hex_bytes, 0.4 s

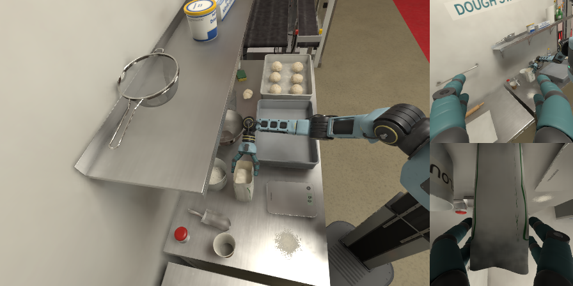R 13 894 506, -20 50 -84, 97 0 -23, 88, tips 18 -52 132, 19 52 133, -19 51 133, -19 -52 133. L 523 377 -240, -81 12 58, 58 36 73, 112, tips 19 66 131, 19 -66 131, -19 -66 131, -19 66 131. Camera 1050, -11 79 60, 99 14 0

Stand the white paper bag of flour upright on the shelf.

8008008008008008001EA8007DE7FA8008147FB8008297FC8007E07FC803804800800800800000800800800800800800800800800800800800
